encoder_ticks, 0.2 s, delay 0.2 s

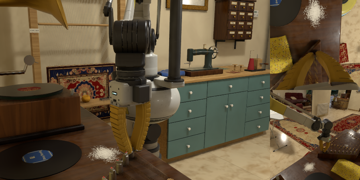R joints -56 60 119 0 90 138, 439 602 80, 0 0 -100, -99 -13 0, 6. Torso joints 141. Camera 725 1103 343, -50 -84 -20, -86 51 0
1412,2733,3397,2046,3072,3623,6,141

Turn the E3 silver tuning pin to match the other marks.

1412,2734,3398,2046,3072,3727,21,141
